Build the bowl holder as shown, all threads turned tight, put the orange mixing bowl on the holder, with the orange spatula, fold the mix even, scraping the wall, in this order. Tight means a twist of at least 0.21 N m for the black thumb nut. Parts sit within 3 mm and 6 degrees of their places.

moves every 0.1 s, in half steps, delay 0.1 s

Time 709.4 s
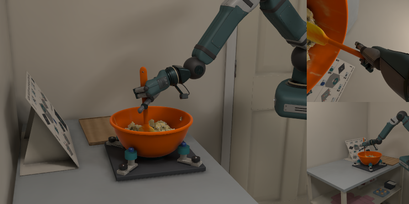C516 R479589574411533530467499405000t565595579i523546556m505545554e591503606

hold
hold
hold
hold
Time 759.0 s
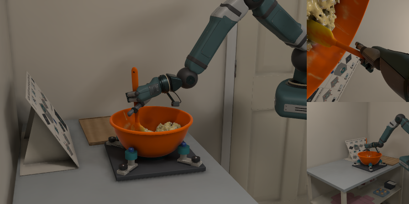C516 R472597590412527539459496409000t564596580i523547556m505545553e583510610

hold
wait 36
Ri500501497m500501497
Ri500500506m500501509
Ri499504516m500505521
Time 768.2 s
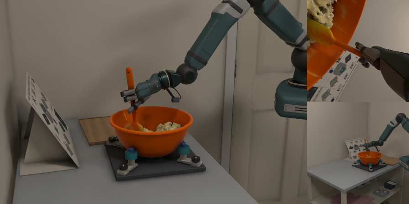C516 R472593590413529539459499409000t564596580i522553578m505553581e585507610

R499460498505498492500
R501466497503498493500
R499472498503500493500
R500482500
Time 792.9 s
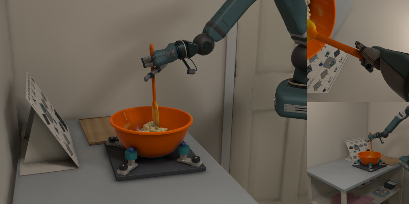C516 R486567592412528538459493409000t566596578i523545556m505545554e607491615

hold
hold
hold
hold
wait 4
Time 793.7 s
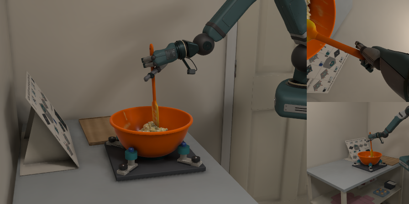C516 R486567592412528538459493409000t566596578i523545556m505545554e607491615

hold
hold
hold
hold
hold
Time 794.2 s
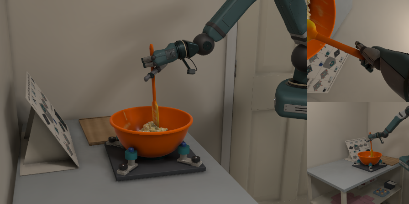C516 R486567592412528538459493409000t566596578i523545556m505545554e607491615

R533494484502496499500
R565488469502490499500
R584484461503488501500
R583488462504488500500
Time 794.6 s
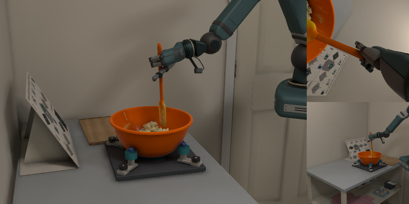C516 R495566588410528535462494408000t566596578i523545556m505545554e612489616

R579496460504486500500
R576506459507486503500
R554536473505488511500
R523566488502494515500
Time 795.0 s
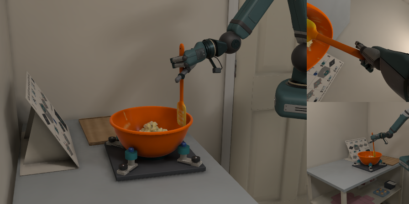C516 R511566580407525527472497404000t566596578i523545556m505545554e623485617

R486580500500500512500
R461572506500504504500
R436554511499508498500
R415536518499510494500
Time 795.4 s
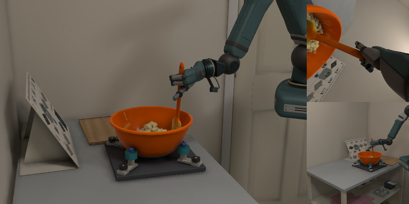C516 R507580580406519527471496404000t566596578i523545556m505545554e608491611

R401522522496512490500
R401506522495512489500
R425472519497508495500
R455438514498506501500
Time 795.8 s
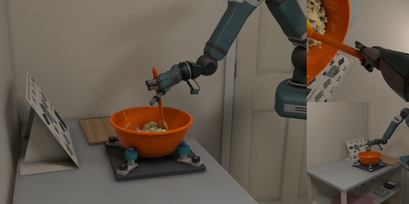C516 R487584585410528534464498407000t567595578i523545556m505545555e597497610

R480416506
R498414497498500504500
R522440472499494503500
R547468447503488501500
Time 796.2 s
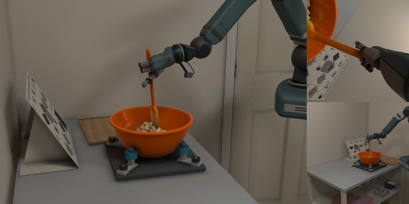C516 R484568585410527535463497407000t566596578i523545556m505545554e603493613

R562486433504484500500
R564492429504482500500
R563498427504482500500
R560506430508482502500
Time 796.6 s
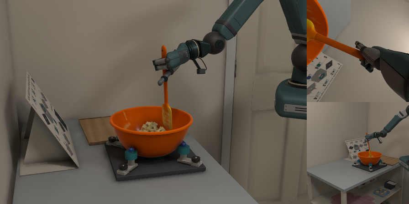C516 R496565571407526525474500403000t566596578i523545556m505545554e612489612

R545534448513484509500
R524562471514488515500
R496578500509498511500
R470572524500506504500
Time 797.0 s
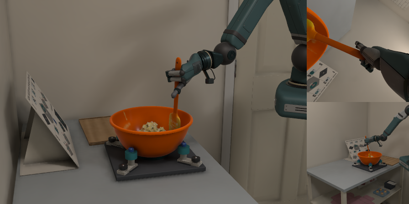C516 R504573562403518518483507402000t566596578i523545556m505545554e611490608

R448556549492514495500
R433536566489518490500
R426520574489520490500
R428506573490520492500
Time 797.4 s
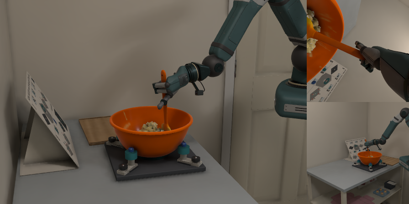C516 R493584573407523527473503404000t566596578i523545556m505545554e600497607

R446474560493514497500
R466440540497508502500
R485416521500504504500
R495416510
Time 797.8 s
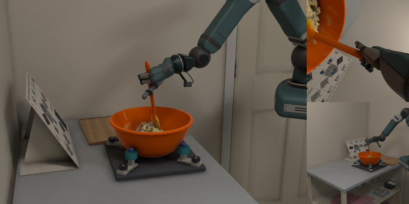C516 R483577584410528535464501407000t566596578i523545556m505545554e598497611

R498444504
hold
R498498501498500501500
hold
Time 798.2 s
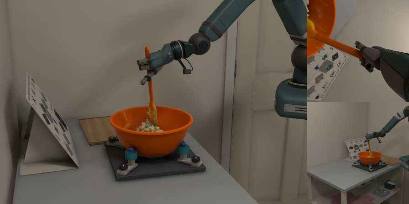C516 R482567585410527535464501407000t566596578i523545556m505545554e604493613

hold
hold
hold
hold
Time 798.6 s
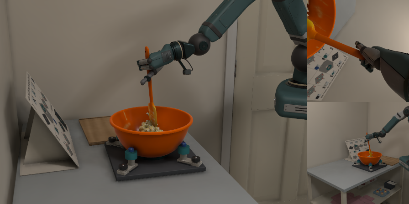C516 R482568585410527535464500407000t566596578i523545556m505545554e604493613

hold
hold
hold
hold
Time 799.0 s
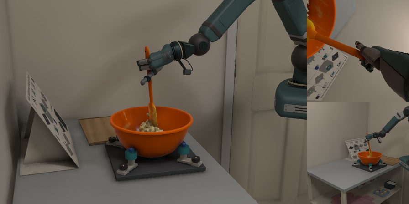C516 R482568585410527535464500407000t566596578i523545556m505545554e604493613

hold
hold
hold
hold
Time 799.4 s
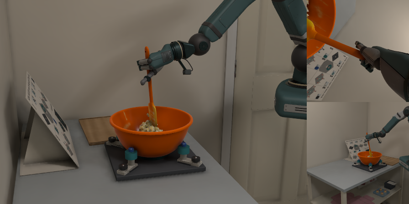C516 R482568585410527535464500407000t566596578i523545556m505545554e604493613

hold
hold
hold
hold
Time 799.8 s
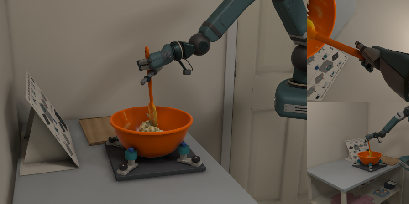C516 R482568585410527535464500407000t566596578i523545556m505545554e604493613

hold
hold
hold
hold
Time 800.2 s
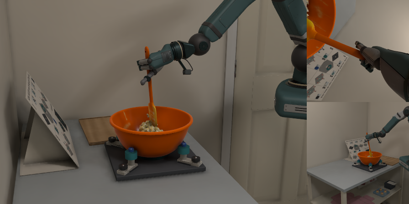C516 R482568585410527535464500407000t566596578i523545556m505545554e604493613

hold
hold
hold
hold
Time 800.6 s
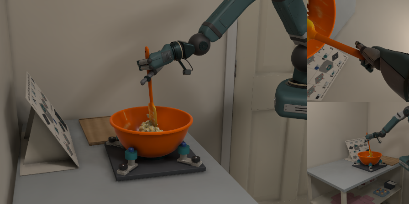C516 R482568585410527535464500407000t566596578i523545556m505545554e604493613

hold
hold
hold
hold
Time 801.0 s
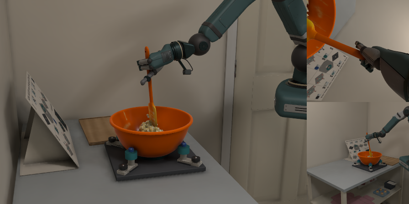C516 R482568585410527535464500407000t566596578i523545556m505545554e604493613

hold
hold
hold
hold
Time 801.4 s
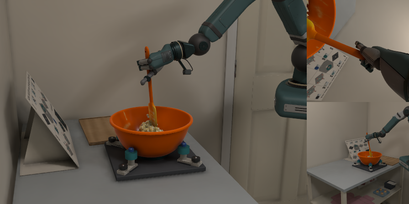C516 R482568585410527535464500407000t566596578i523545556m505545554e604493613

hold
hold
hold
hold
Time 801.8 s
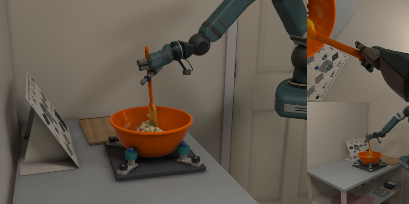C516 R482568585410527535464500407000t566596578i523545556m505545554e604493613

hold
hold
hold
hold
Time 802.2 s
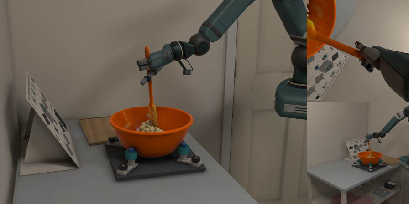C516 R482568585410527535464500407000t566596578i523545556m505545554e604493613

hold
hold
hold
hold
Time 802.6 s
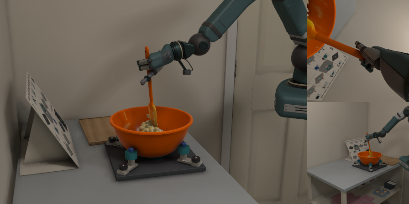C516 R482568585410527535464500407000t566596578i523545556m505545554e604493613

hold
hold
hold
hold
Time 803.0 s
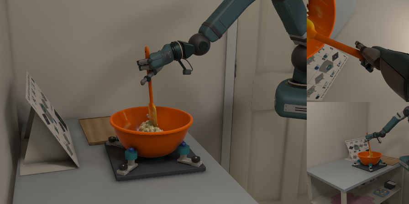C516 R482568585410527535464500407000t566596578i523545556m505545554e604493613

hold
hold
hold
hold
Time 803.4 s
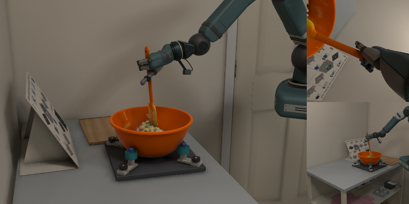C516 R482568585410527535464500407000t566596578i523545556m505545554e604493613

hold
hold
hold
hold
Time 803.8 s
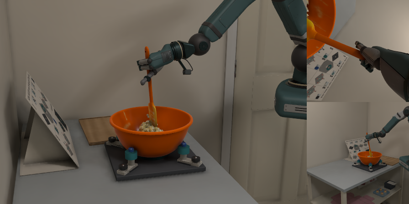C516 R482568585410527535464500407000t566596578i523545556m505545554e604493613

hold
hold
hold
hold
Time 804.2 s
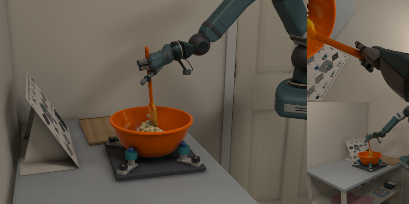C516 R482568585410527535464500407000t566596578i523545556m505545554e604493613

hold
hold
hold
hold
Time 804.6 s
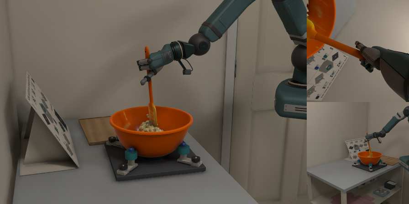C516 R482568585410527535464500407000t566596578i523545556m505545554e604493613

hold
hold
hold
hold
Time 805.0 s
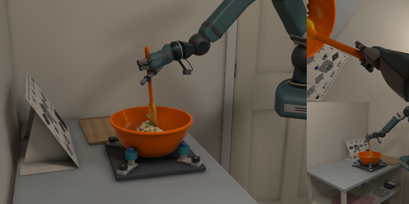C516 R482568585410527535464500407000t566596578i523545556m505545554e604493613

hold
hold
hold
hold
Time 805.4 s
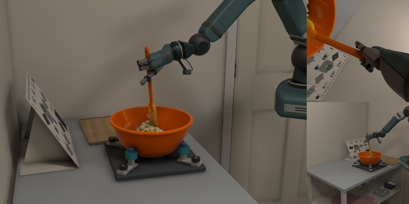C516 R482568585410527535464500407000t566596578i523545556m505545554e604493613

hold
hold
hold
hold
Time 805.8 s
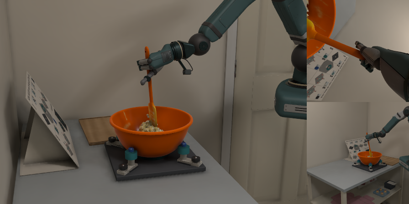C516 R482568585410527535464500407000t566596578i523545556m505545554e604493613

hold
hold
hold
hold
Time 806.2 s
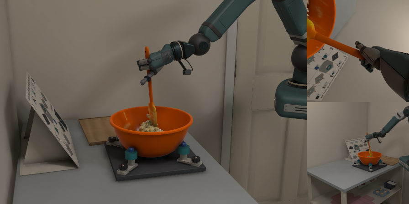C516 R482568585410527535464500407000t566596578i523545556m505545554e604493613

hold
hold
hold
hold
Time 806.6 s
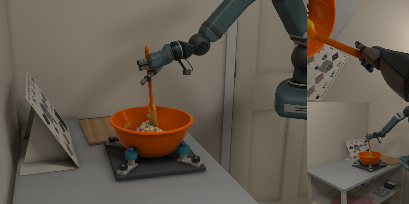C516 R482568585410527535464500407000t566596578i523545556m505545554e604493613

hold
hold
hold
hold
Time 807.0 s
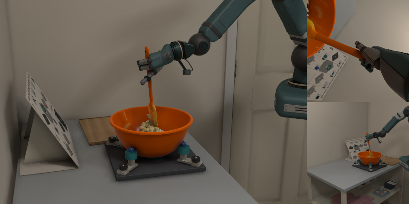C516 R482568585410527535464500407000t566596578i523545556m505545554e604493613

hold
hold
hold
hold
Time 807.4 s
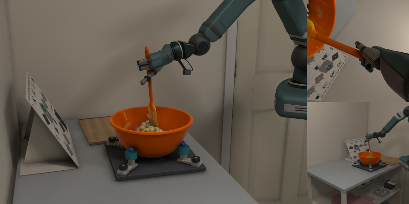C516 R482568585410527535464500407000t566596578i523545556m505545554e604493613

hold
hold
hold
hold
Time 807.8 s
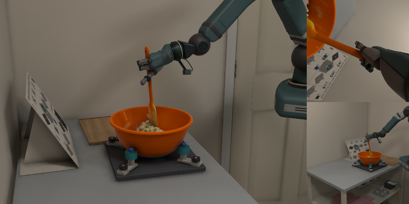C516 R482568585410527535464500407000t566596578i523545556m505545554e604493613

hold
hold
hold
hold
